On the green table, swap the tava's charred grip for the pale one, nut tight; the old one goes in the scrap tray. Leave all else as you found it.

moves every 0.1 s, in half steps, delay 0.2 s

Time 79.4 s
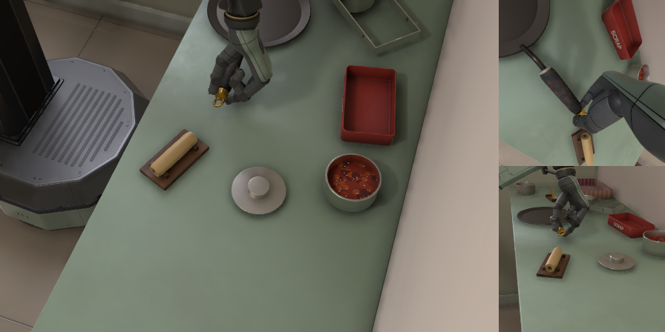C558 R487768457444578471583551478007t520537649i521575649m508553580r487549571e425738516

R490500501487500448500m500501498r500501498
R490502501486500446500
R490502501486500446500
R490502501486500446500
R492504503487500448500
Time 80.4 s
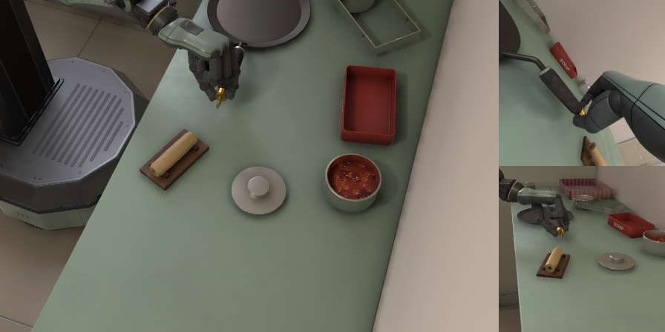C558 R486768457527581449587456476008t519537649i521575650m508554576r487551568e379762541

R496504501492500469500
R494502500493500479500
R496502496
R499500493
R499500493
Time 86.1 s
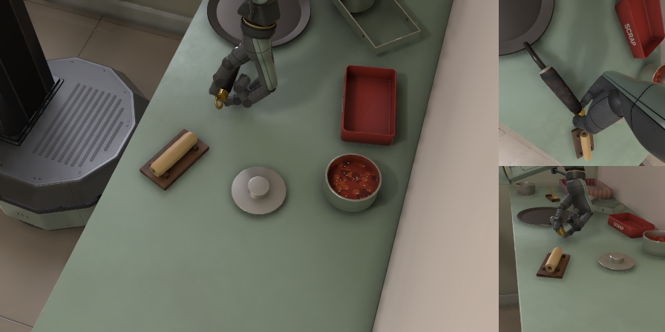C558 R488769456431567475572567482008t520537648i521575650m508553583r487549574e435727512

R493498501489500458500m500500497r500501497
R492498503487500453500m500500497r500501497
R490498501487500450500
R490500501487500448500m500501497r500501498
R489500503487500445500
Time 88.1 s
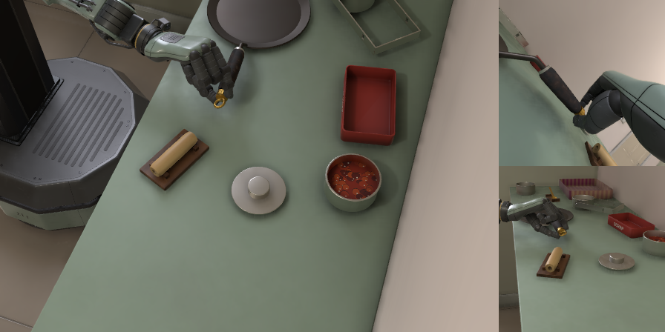C558 R485769456552563443567428482008t520538648i521575650m508554575r487551568e370763548

Rt501508498i501492498
R499500496500502500500t499500500i500499500
Rt500499500i500501500
hold
R500500497503500508500t500500499i500501500
R504498499504500518500t500499500
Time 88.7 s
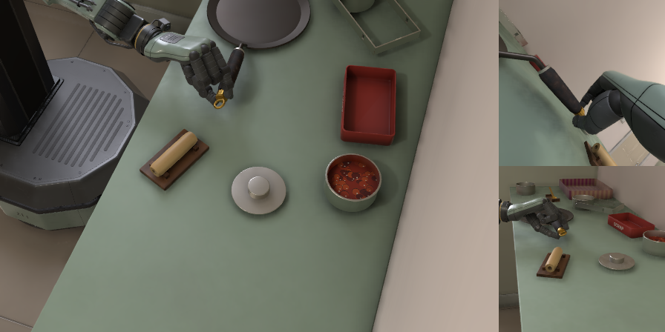C558 R485769456552563442567428482011t520536648i521577650m508554575r487551568e370763548

R507496499507500530500t499495500i499504500m500500501r500500501
R507496499511500540500t499493500i499506499m500499506r500498506
R507496499511500545500t499495500m500499507r500497508
R507496499511500545500t500498500i500502500m500499504r500498508
R508496500513500547500m500498505r500500506
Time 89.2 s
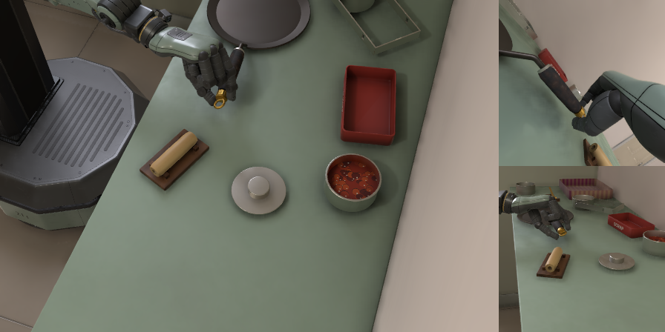C558 R486769455541573445578441479016t520533648i520580650m508554576r487551568e375762544

R508496500514500548500m500499505
R510496499514500551500m500499505r500500502
R510500499514500554500
R511500497515500558500m500500503
R513500499515500561500
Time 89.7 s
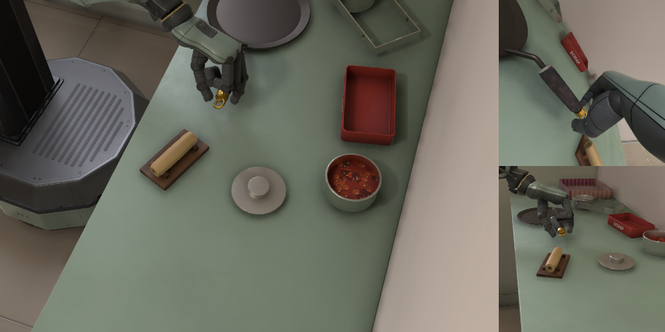C558 R486769455500590456596488475019t519529648i520584650m508551586r487549579e394757530

R511500500515500558500m499501502
R510502499514500554500
R508502500511500548500
R507502499511500542500
R507504499510500538500
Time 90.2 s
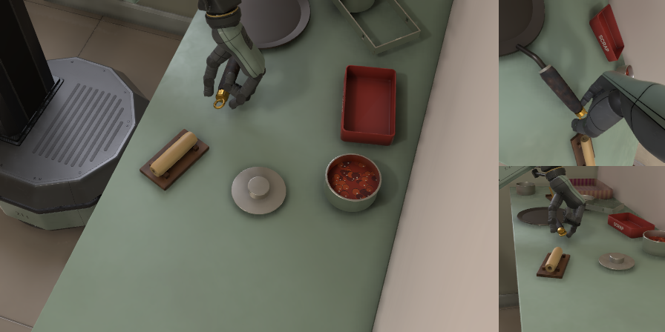C558 R487769455452582469588542477020t519529648i520584650m508552590r487548579e421741517

R506504500508500534500
R504504501507500527500
R504504499506500523500
R504504499506500523500
R503504500506500523500
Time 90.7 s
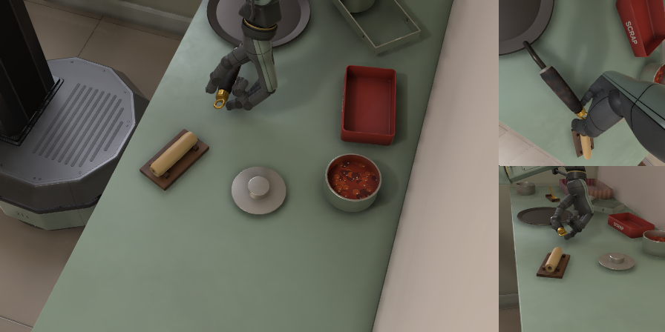C558 R487769455426563476567572482020t519529648i520584650m508552590r487548579e436725512

R503504500506500520500
R501502499504500516500
R501502499504500513500
R500502500
hold
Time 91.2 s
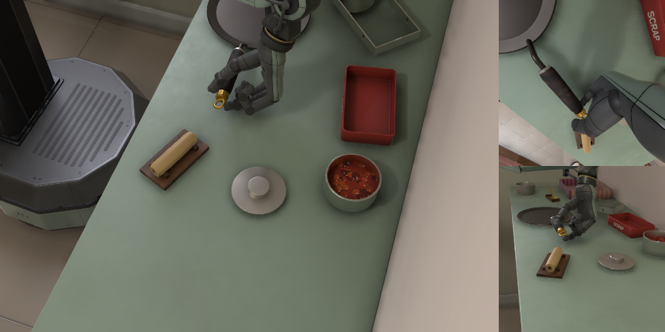C558 R488769455415549479552584486020t519529648i520584650m508552590r487548579e446709508

hold
hold
R503500500500498500500t500501500i500498500
Rt500504500i500495500
hold
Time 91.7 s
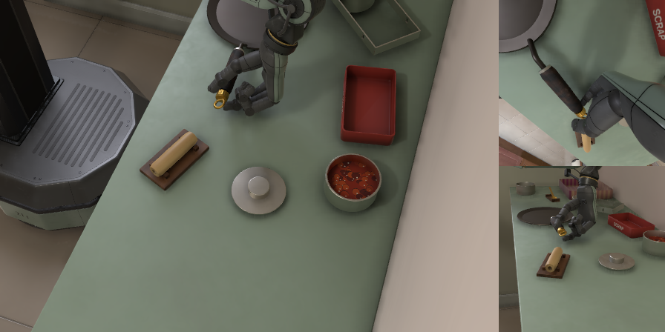C558 R487769455413545479548587487020t519529648i520584650m508552590r487548579e448705507

Ri500495500
Rt500503500i500495500
Ri501495500
R501500501499500493500t500503500i500497500
R500498500496500487500t500503501i500500499
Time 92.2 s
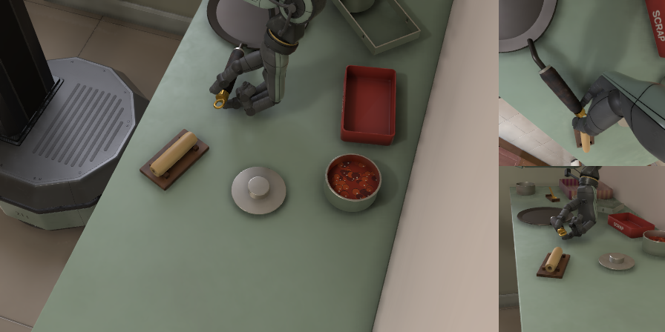C558 R488769455413545479548587487012t520533648i521578650m508552590r487548579e449705507

R497496500494500483500t500503499i500495498m500500499
R497496500496500479500t501510497i502489497m500500497r500501497
R496496501496500479500t501515495i502484495m500500496r500500496
R496496501494500477500t501515496i502484496m500500496
R496496501493500476500m500500496r500500497
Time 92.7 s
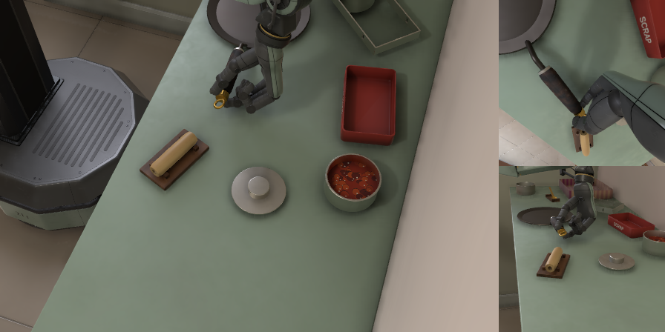C558 R488769455420556477559579485009t519535648i521575650m508552589r487549579e441718510

R496496501492500472500t502514496m500500496r500500497
R493496501492500466500m500500496r500500497
R493496501492500463500m500500496r500501497
R492496500492500460500m500500496r500501497
R490498501490500456500
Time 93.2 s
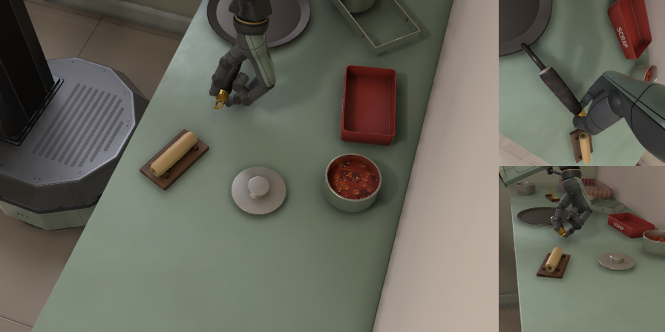C558 R488769456438573472578559480008t519536648i521574650m508553582r487549573e429733514

R490498501487502450500m500501497r500501497
R489498503487502448500
R489500503487500448500
R489502503486500446500m500501499r499501499
R489502503486500446500
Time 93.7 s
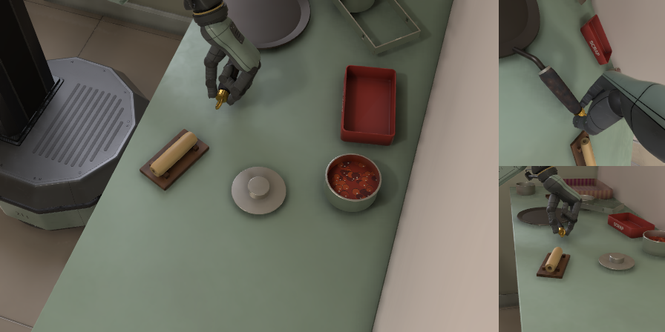C558 R487768456474589463595517475008t519536648i521574650m508554577r487550568e409750522

R490504504487500448500
R492504503487500450500
R492506503489500452500
R494506503487500453500
R494506503489500455500
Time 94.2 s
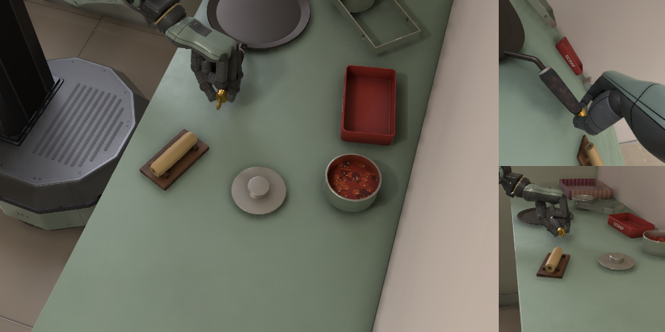C558 R486768456518586452592468476009t519536648i521574650m508555576r486551568e385760536

R494506503490498456500
R494506503490500465500
R496506501492502475500
R497504497496500487500t502513497i502487495
R497502492t503512497i502487496
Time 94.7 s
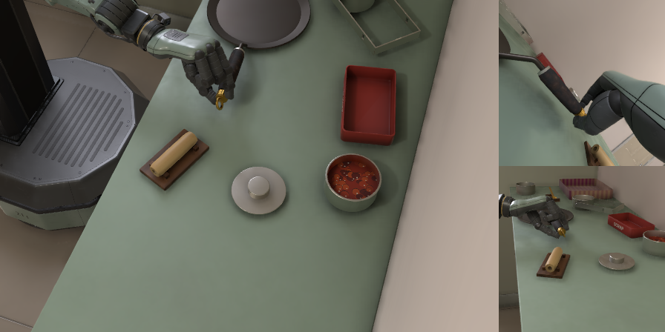C558 R486768456549567444571432481009t519536648i521574650m508555576r486551568e371763547

Rt502509498i502490497
Rt502506499i501494498m500500499
R500500500500500500500t501505499
R500500500
hold
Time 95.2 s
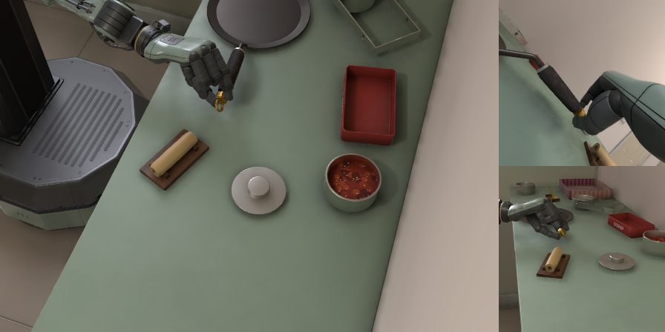C558 R485769455552563442567428483010t520535648i521574650m508555576r486551568e370763548

hold
R499500490
R499498479501500504500
R506490472504500513500
R511486469507500521500t501508498m500500501
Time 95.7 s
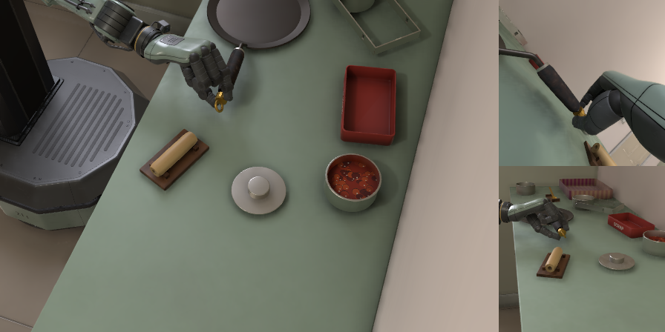C558 R485769454552563442567428483010t520535648i521574650m508555575r486551568e371763547

R518486470508500528500i501493498
R527488473508500534500t501510498i501491498
R535492479510500535500t501511497i502489497
R541496485511500537500t501513496i502487496
R544498490511500537500t501514496i502486495
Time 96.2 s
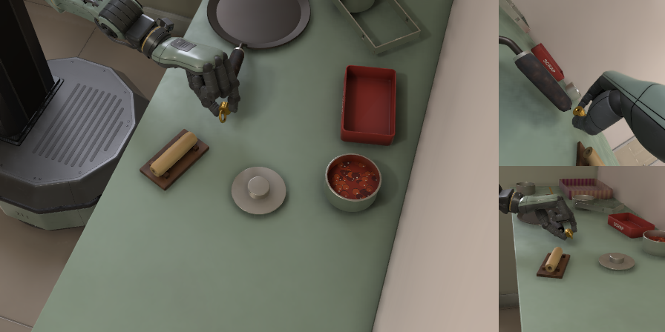C558 R489767447538576447581445479010t520535648i521574650m508554576r486551568e381761537

R544498490510498535500t501515496i502485495
R544500490511498534500
R541500490510500533500
R531508492508500528500
R521520496507500521500
